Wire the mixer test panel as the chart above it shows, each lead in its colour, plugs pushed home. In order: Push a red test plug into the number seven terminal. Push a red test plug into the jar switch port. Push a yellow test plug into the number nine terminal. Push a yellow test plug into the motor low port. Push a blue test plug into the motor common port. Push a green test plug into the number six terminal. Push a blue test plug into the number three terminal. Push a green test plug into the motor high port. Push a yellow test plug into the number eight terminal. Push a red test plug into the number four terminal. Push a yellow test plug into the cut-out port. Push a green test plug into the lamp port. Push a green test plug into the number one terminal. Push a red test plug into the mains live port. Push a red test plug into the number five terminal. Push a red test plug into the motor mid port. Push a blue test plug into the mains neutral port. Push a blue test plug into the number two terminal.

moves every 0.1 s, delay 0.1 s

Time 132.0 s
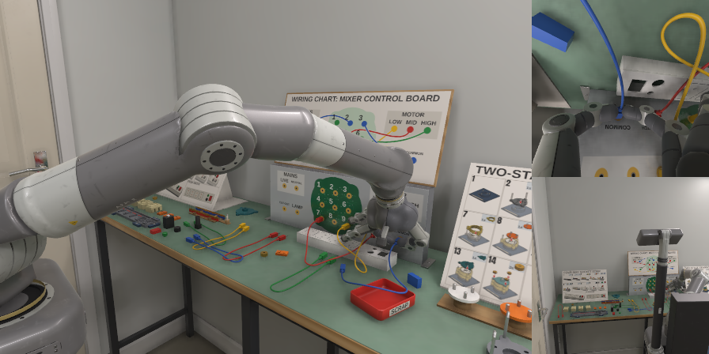C513 R583592458531582548419497558005t500484658i530626656m500513660r470628654e482512371

hold
hold
R500501503t500495500i500499501m500505500r500496503
R496500499t500493501m500507501r500496504
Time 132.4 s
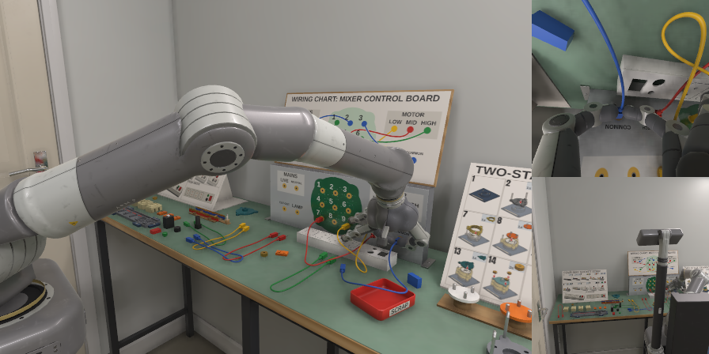C513 R583592458531582549418497558005t500484657i530626656m500513660r470628654e482511371

R496500498t500493501m500508501
R497497498m500504501r500501499
R497491497t500499500r500501499
R496482493t500501500m500499500r500501499
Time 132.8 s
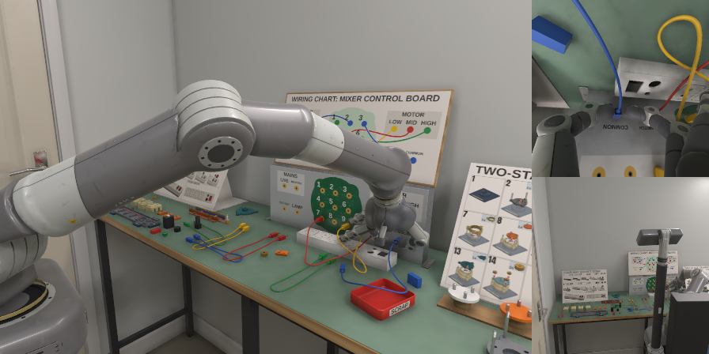C513 R582591457531582548418497558019t500478658i530625657m500520660r470623659e481509370

R493473486r500502497
R489469481
R482469482r500504497
R475472484r500503497
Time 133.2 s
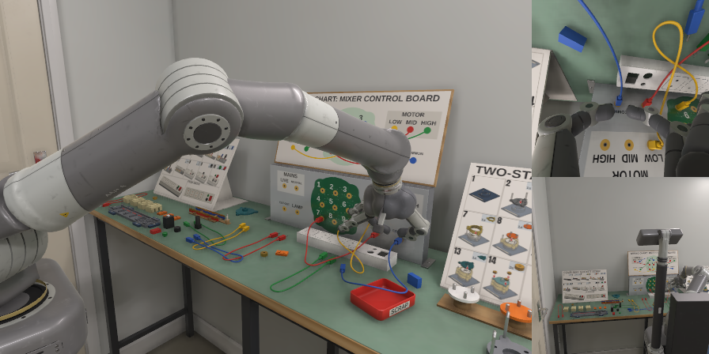C513 R578579451531582548419497558017t500479658i530625657m500519660r470621661e474499363

R469476485r500504496
R464480487500501501500r500501499
R461485494500502502500r500501499
R459488501501503503500
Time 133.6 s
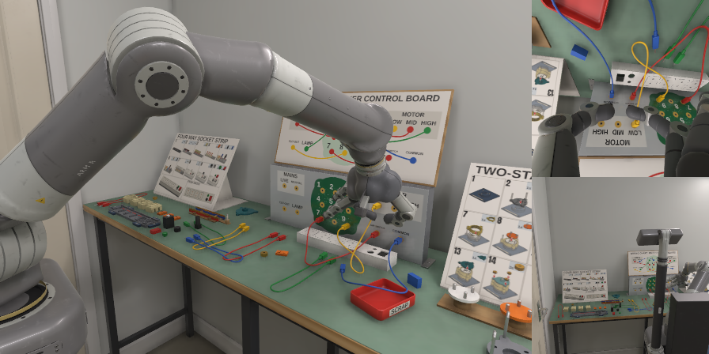C513 R563569444532582547420497560017t500479658i530625657m500519660r470625657e462485357

R459491508502504504500
R460494513502505505500
R461498518502506505500
R463503519502506505500
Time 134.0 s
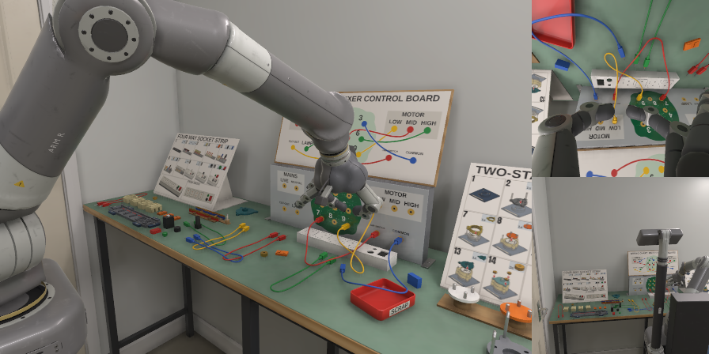C513 R545566448531582547425491565017t500479658i530625657m500519660r470625657e450475358

R468510517502506504500
R475519514501505503500
R484530510501503502500
R491538505
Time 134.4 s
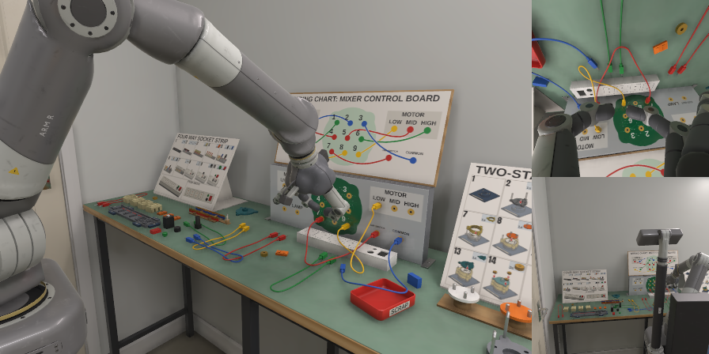C513 R532572456531583547431486571017t500479658i530625657m500519660r470625657e446472363

R496541501500500501500
R498538500
R499531501
R499523500
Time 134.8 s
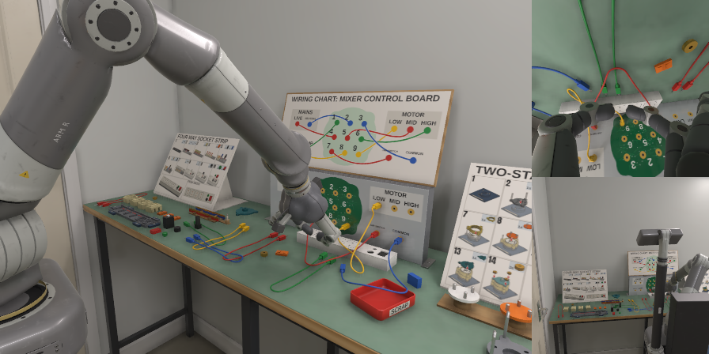C513 R531589456530583547432484572017t500479658i530625657m500519660r470625657e454477366

R499512499
R500503500
hold
R500500500
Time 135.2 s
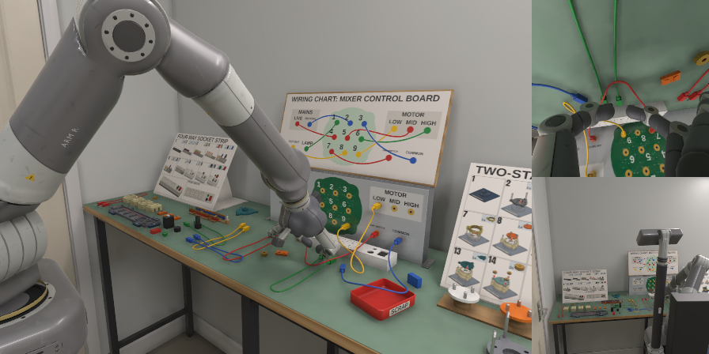C513 R531594456530583547432485572017t500479658i530625657m500519660r470625657e455478366

R500501500
R501506501500501500500
R502513502
R503516503
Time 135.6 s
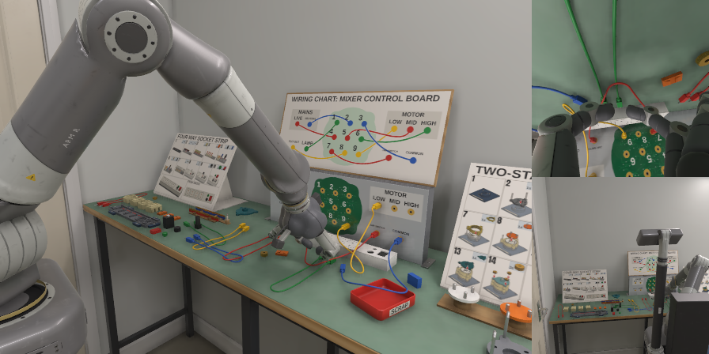C513 R531597457531583547433485572017t500479658i530625657m500519660r470625657e456479368

R503516504500501500500
R506511507
R508506511
R508503510
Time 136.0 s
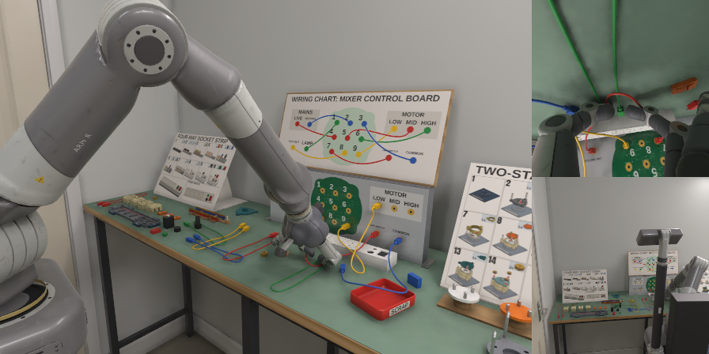C513 R534602460531583546433484573016t500479658i530625657m500519660r470625657e460482372

R507502507
R504501505
hold
hold
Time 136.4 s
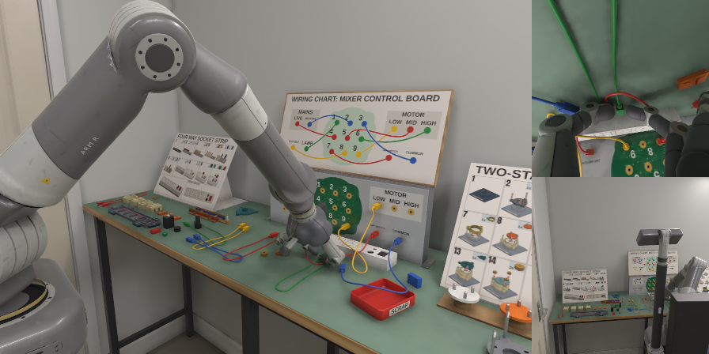C513 R535602462531583546433485573016t500480657i530625657m500519660r470625657e461483374

hold
hold
hold
Rt500501501m500497500
Rt500504501m500495500
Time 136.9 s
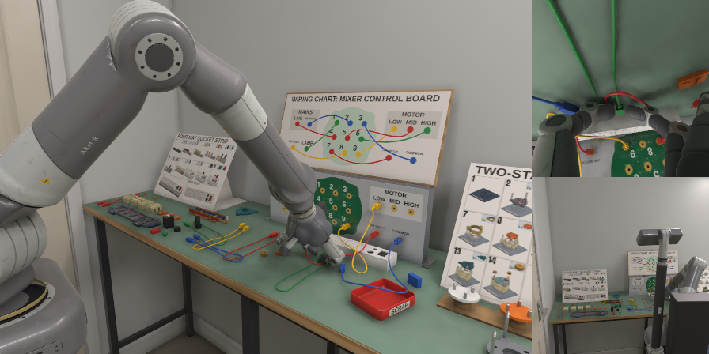C513 R535602462531583546433485573016t500480657i530625657m500519660r470625657e461483374

Rm500495500
Rt500504500m500495500
Rt500504500m500495500
Rt500504500m500495500
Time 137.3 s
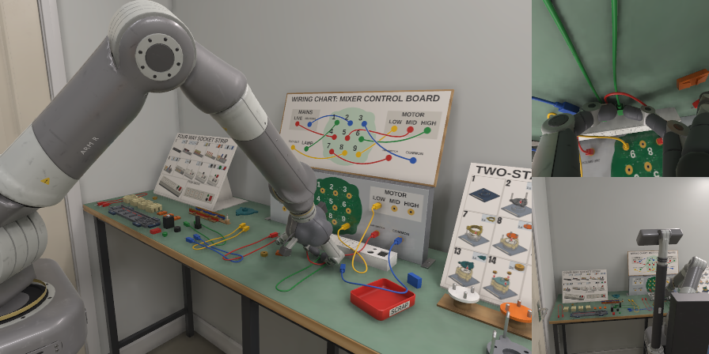C513 R535602462531583546433485573007t500483658i530625657m500513660r470625657e461483374

R500500500t500501499m500497498
R500497501t500507496i500496504m500488493r500495504
R501493501t500512492i500493506m500480487r500493506
R502486502t500514491i500493506m500477485r500492506
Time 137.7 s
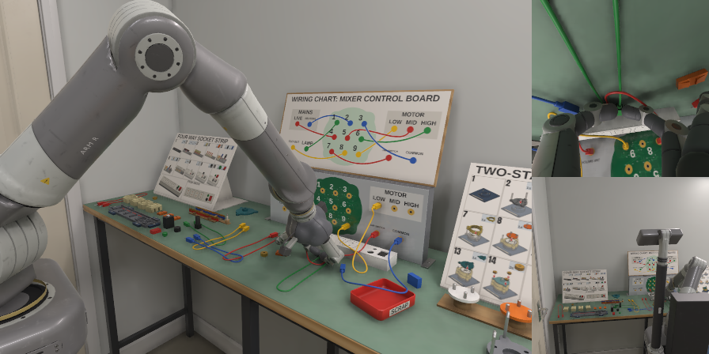C513 R535601462531583546433485573004t500484659i530623658m500512660r470622659e461482373

R502479503i500492506r500492506
R504472506t500515490i500492506r500492506
R506468509i500492506r500492505
R508468510i500492505r500492505
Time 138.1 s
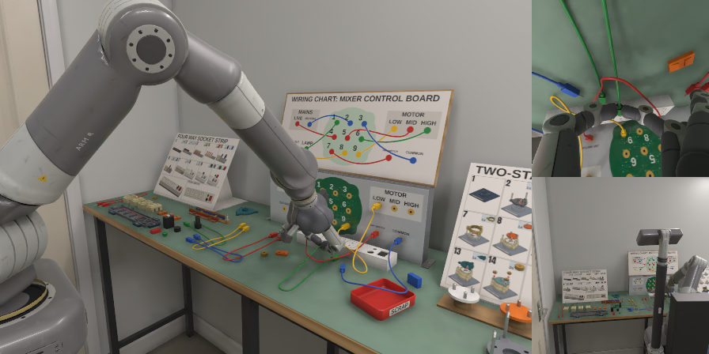C513 R537591464531583546433485573004t500484659i530613666m500511660r470613666e457479373

R509469511i500492505r500492505
R507474510i500493504r500492505
R506481508i500493504r500492504
R504489504i500494503r500492504
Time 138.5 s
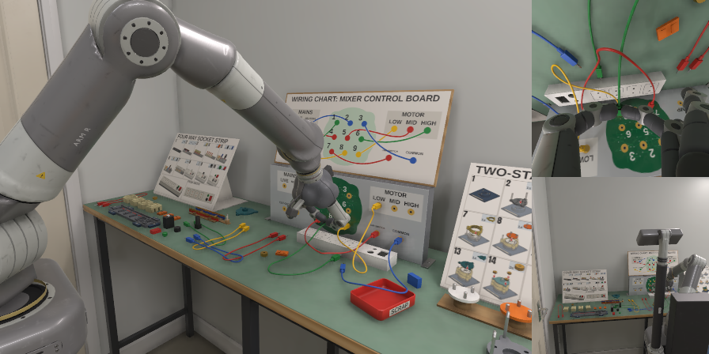C513 R540578469531583546433485573004t500484659i530603672m500511660r470602673e456478374

R502496501i500495502r500493504
Ri500496502
Ri500496502
hold
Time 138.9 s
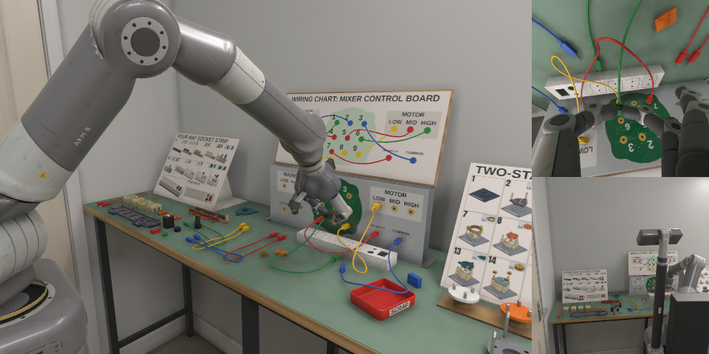C513 R541577469531583546433485573004t500484659i530597676m500511660r470595676e456478374

Ri500506497r500506497
Ri500513493r500513493
Ri500513492r500513493
Ri500513492r500513492
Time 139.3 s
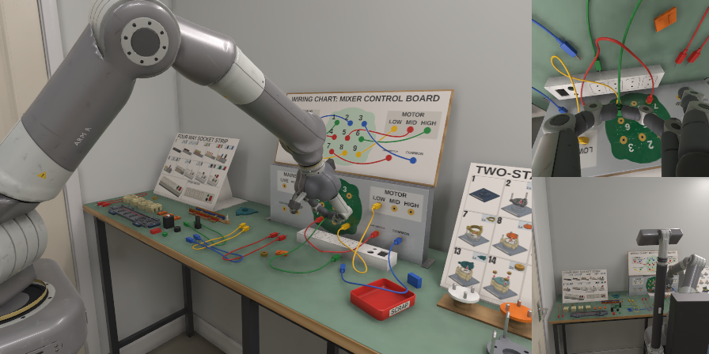C513 R541577469531583546433485573004t500484659i530608669m500511660r470607670e456478374

Ri500513491r500513491
Ri500512491r500512491
Ri500509492r500512490
Ri500508493r500510492
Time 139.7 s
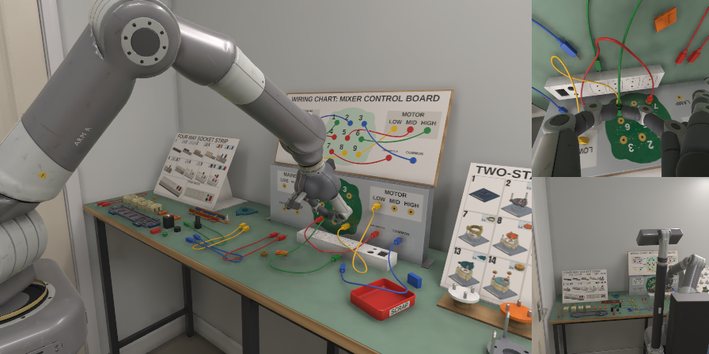C513 R541577469531583546433485573004t500484659i530621660m500511660r470620661e456478374

hold
hold
R502501501497493498500
R505502504494488496500
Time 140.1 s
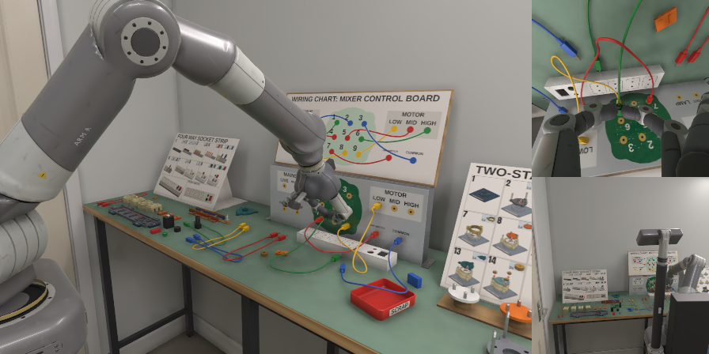C513 R541577470530583546430487570004t500484659i530626655m500511660r470627655e457479374

R512504512495491497500
R518505520
R518505521
R515502516
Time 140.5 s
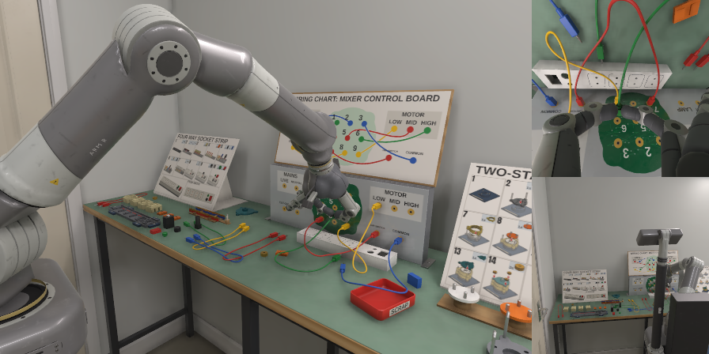C513 R548579477529585545424492564004t500484659i530626655m500511660r470626655e463485380

R508500509500500499500
hold
R500500500
hold
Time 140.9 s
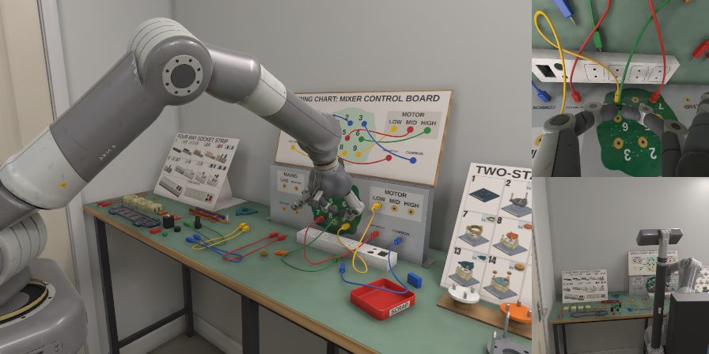C513 R550579479529585545424492564004t500484659i530626655m500511660r470626655e465487382

hold
R501499500
R502498500501499500500
R503499501
R504499502
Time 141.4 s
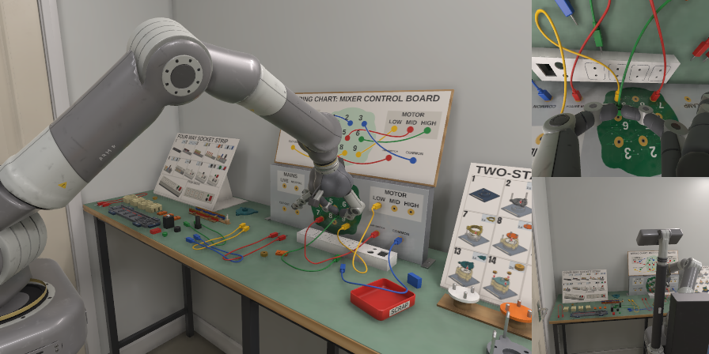C513 R551579479529584545423492564004t500484659i530626655m500511660r470626655e466488381

R503499505
R503499505
R504500504
R504500504
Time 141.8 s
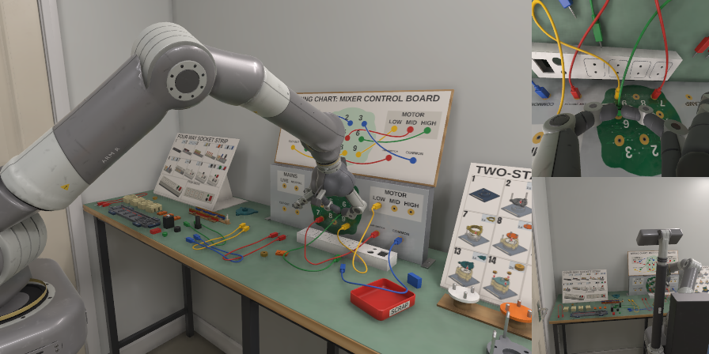C513 R552578481529584545423492564004t500484659i530626655m500511660r470626655e467489383

hold
R501500502
hold
hold
R502500503
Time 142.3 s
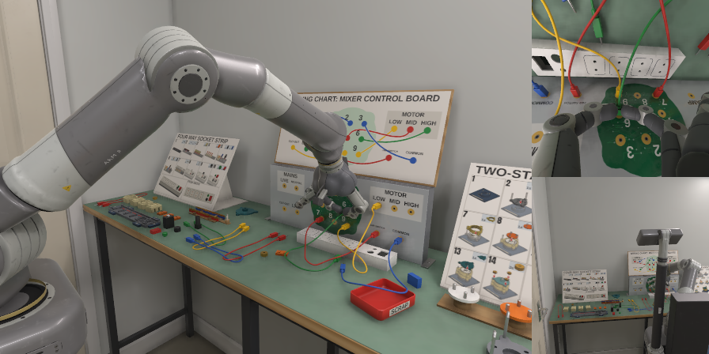C513 R553578482529584545423492564004t500484659i530626655m500511660r470626655e467490383

R504501505
R506502507
R508502509500500499500
R508502509
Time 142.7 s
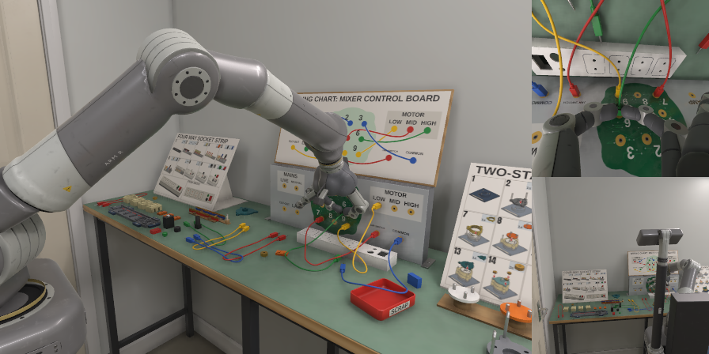C513 R554579483529584545424492564004t500484658i530626655m500512660r470626655e468491385

hold
Rr500501499
hold
R504501504t500511493m500482489
R502501502t500504498m500493497
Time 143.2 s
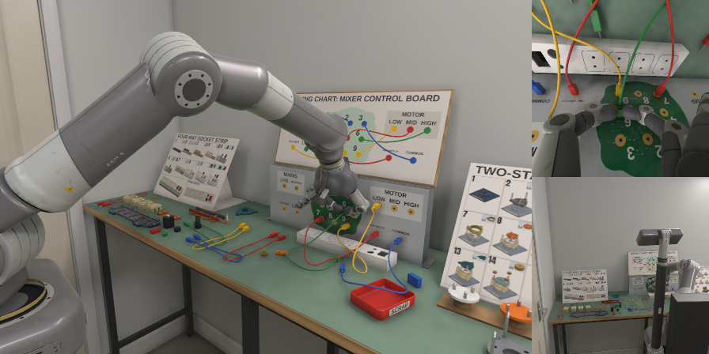C513 R554579484529584545424492564004t500484658i530626655m500512660r470627655e468491386

R501501500t500499500m500501500r500499500
R500501500t500498500m500502500
R500502500500499500500t500496500m500503500
R496504498501496497500t500496500m500504500r500503497
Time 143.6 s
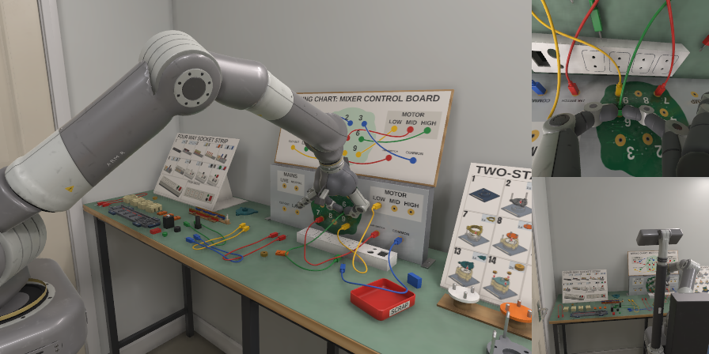C513 R554579484529584545423492564006t500484658i530626655m500513660r470622659e468491385

R493505496501493494500
R495503496501495495500m500503500r500505496
Ri500499501m500501500
R500500500r500503497
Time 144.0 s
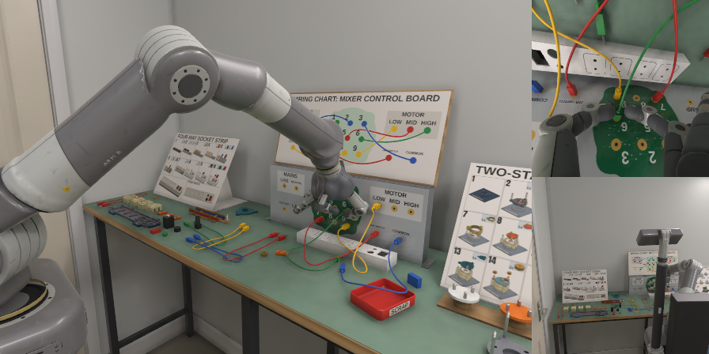C513 R553581482531582549419497558013t500480658i530626655m500517660r470624657e467490381

Rt500501500r500501499
Rt500505500i500499501m500496500
R501500502m500495500
R503501503499500500500t500505500m500495500r500499501
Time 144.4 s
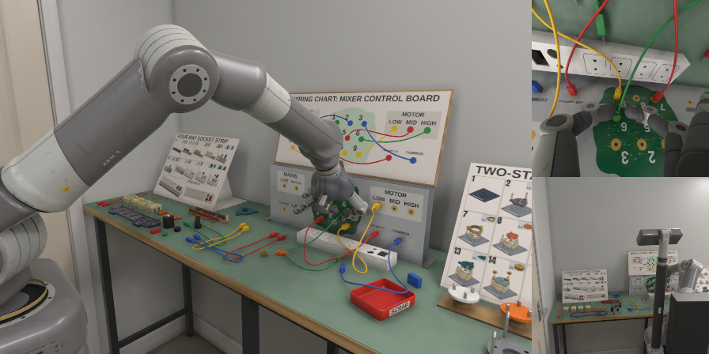C513 R553580482531582549419496558010t500482658i530625656m500515660r470625656e468490381

Rt500504500m500495500
Rm500495500
Rt500503501m500500499
Rt500499500m500498499
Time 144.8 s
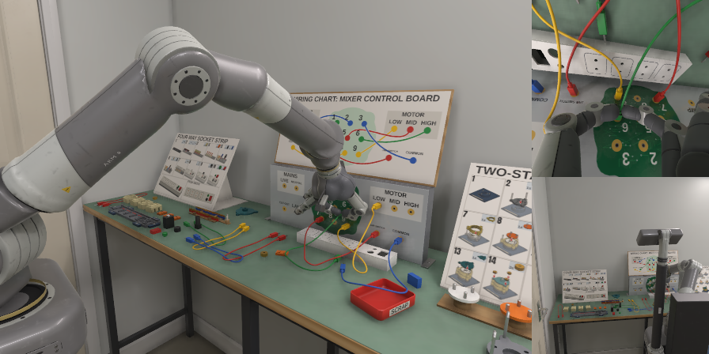C513 R553581482531582548419497558002t500487658i530625657m500512661r470625657e468490382

R501500503t500502498i500498502m500493496r500498501
Rt500502498i500495504m500491496r500495504
Ri500494505r500493506
Rt500504499i500494505m500492496r500492506
Rt500504498i500506495r500506495
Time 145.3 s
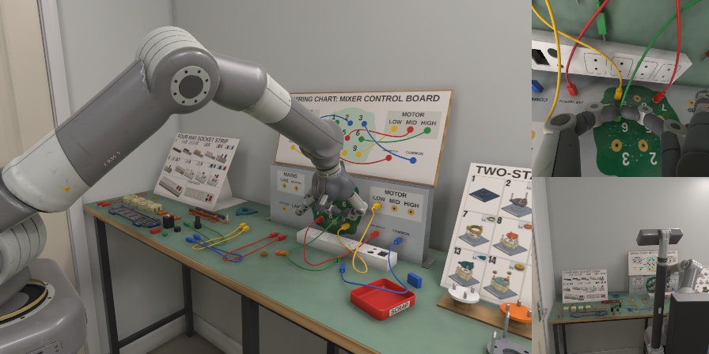C513 R553581483531582548419497558001t500486657i530620661m500510660r470619662e468490382

Ri500506495m500492496r500507494
Ri500504496
Ri500503497r500503497
hold
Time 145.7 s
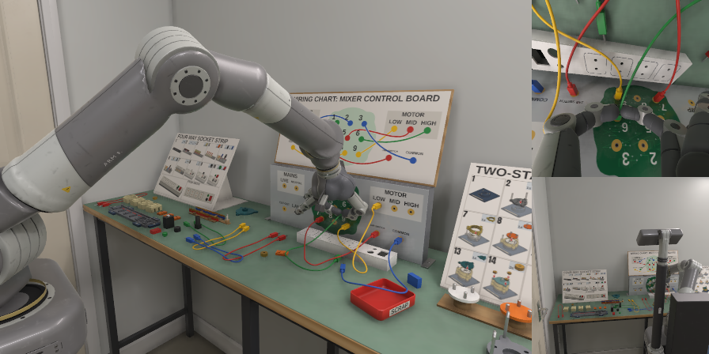C513 R553581483531582548419497558001t500486657i530624658m500510660r470624657e468490382

hold
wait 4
R502500504
R503500505
R504500506
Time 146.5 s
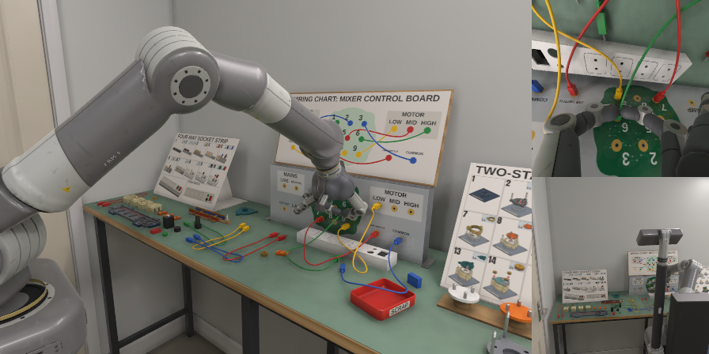C513 R553581483531582548419497558001t500486657i530626655m500510660r470626656e468491382

R504500507
R505501508t500503499
R507501510
hold
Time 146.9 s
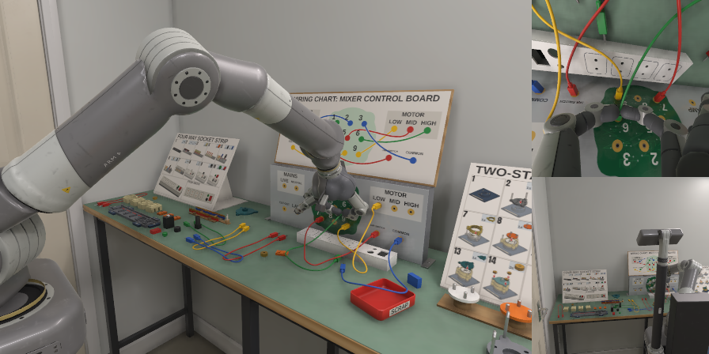C513 R554581483531582548419497559001t500487656i530626655m500511659r470626656e468491383

hold
R503499507500499500500t500494503i500498501m500507501r500499501
R501498504t500491503m500510501
R500498503t500490503i500499501m500511501
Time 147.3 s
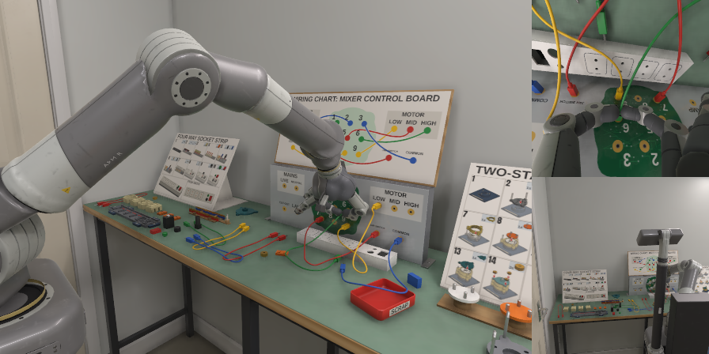C513 R553581483531582548419496559004t500486656i530625656m500512659r470625656e468491383

R500497502t500490504m500505501
R500492499t500491504m500500501
R499488496t500492504m500498500
R493487488t500497502
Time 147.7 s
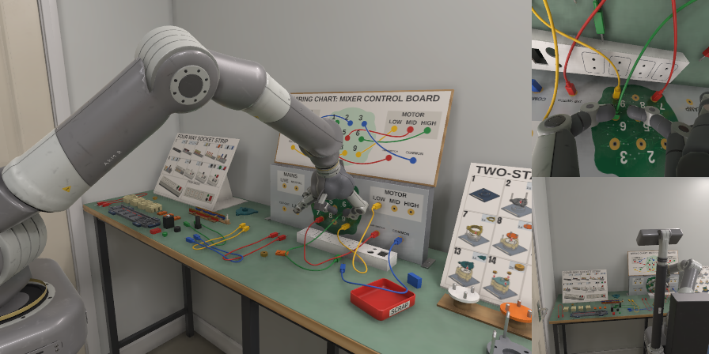C513 R553578482531582548419497558020t500476659i530625657m500519660r470625657e467489382

R488487481t500503499
R487488476
R488492473
R489497469t500502499
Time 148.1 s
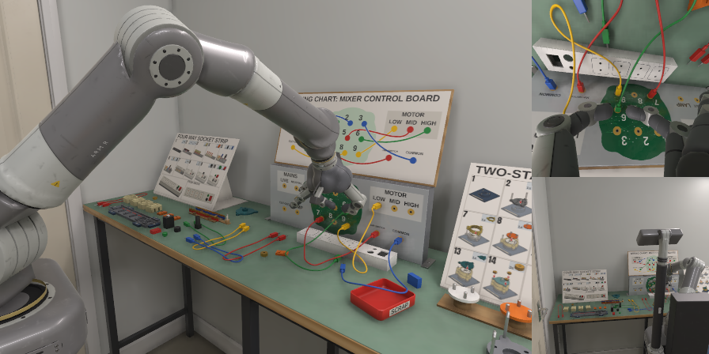C513 R547573472531582548419497558018t500478658i530625657m500519660r470625657e460482373

R491499466
R493501466
R494504466500499501500
R496506469500497502500
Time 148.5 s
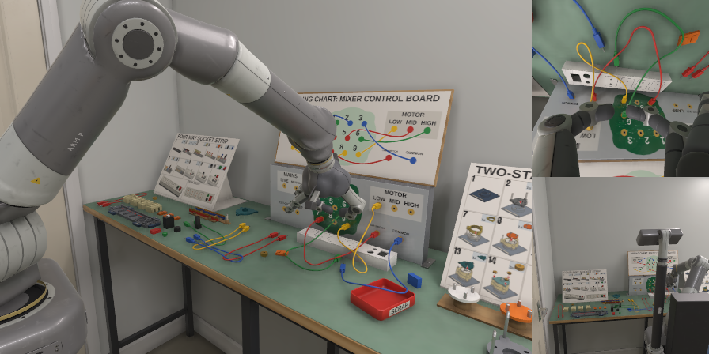C513 R544573459531582548419497558017t500479658i530625657m500519660r470625657e455478362

R498507472501494503500
R501509476501492504500
R502510480501490504500
R503510485501489505500
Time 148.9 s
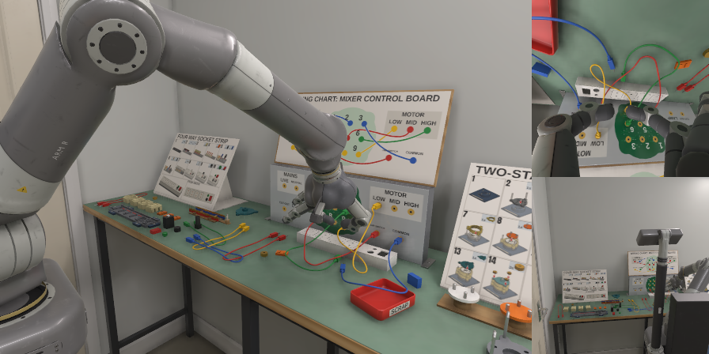C513 R543577447523583551414493550017t500479658i530625657m500519660r470625657e459484350

R504511488501489505500
R504517491501491504500
R502521494501493503500
R502523495500494503500
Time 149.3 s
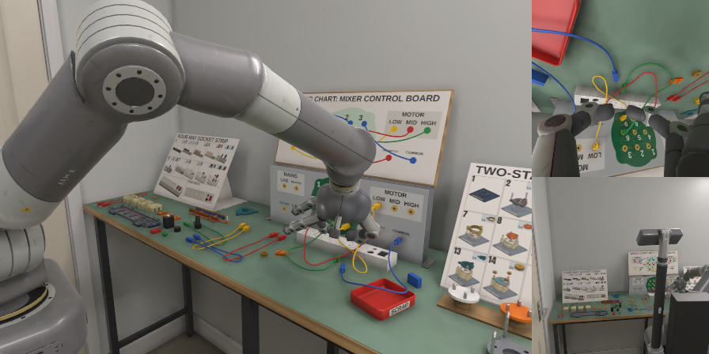C513 R545583442509583555408487536017t500479658i530625657m500519660r470625657e467494344

R501523496500496502500
R501520498
R500516499
R500509500
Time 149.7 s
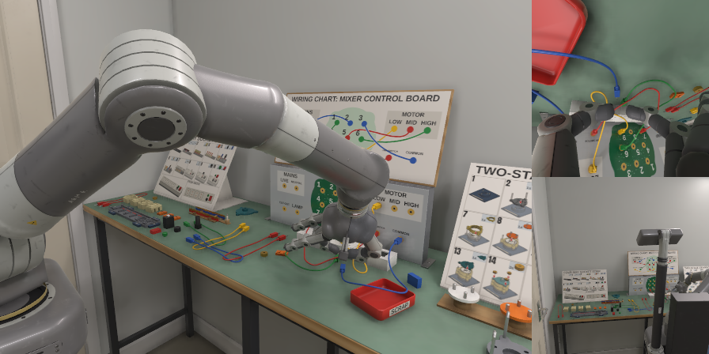C513 R545592441505583556406485531017t500479658i530625657m500519660r470625657e471500343

hold
hold
hold
hold
